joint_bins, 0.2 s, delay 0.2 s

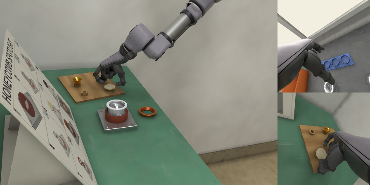R joints -37 38 89 -11 -38 88, 232 -573 29, -1 0 -100, 61 -79 0, 29, tips 15 16 108, 24 76 109, 5 44 74, -11 40 66, -27 38 59. L joints 24 24 90 24 -76 0, 593 425 256, 0 0 -100, -100 0 0, 96, tips 15 12 123, 26 -105 124, 5 -106 125, -16 -106 122, -40 -102 103. Torso joints 588. Base. Camera 656 225 437, -52 -74 -43, -83 55 6

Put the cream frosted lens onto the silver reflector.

129 128 127 128 129 128 76 128 128 128 128 128 128 128 128 128 128 128 128 128 128 128 128 128 128 128 128 128 255 128 128 128 128 128 128 128 128 128 128 128 128 128 128 128 128 128 128 128
